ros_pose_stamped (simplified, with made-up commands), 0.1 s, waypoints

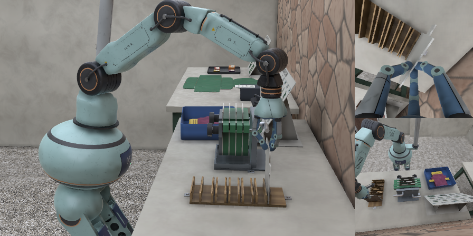R 560 -252 972, 1 0 -100, 100 0 1, 5, tips 0 -12 147, 8 5 147, -8 5 148. Base. Camera 455 -1629 1429, -12 96 -26, 99 12 -1
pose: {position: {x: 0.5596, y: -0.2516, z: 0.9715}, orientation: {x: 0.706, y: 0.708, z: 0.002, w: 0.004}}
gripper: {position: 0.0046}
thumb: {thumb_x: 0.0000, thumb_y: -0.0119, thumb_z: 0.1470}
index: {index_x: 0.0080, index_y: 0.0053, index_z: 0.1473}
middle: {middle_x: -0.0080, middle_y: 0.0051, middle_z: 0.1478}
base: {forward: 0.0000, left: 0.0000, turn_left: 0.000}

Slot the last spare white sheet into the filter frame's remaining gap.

pose: {position: {x: 0.5597, y: -0.2516, z: 0.9711}, orientation: {x: 0.706, y: 0.708, z: 0.006, w: 0.008}}
gripper: {position: 0.0000}
thumb: {thumb_x: 0.0000, thumb_y: -0.0054, thumb_z: 0.1440}
index: {index_x: 0.0017, index_y: 0.0010, index_z: 0.1428}
middle: {middle_x: -0.0016, middle_y: 0.0008, middle_z: 0.1434}
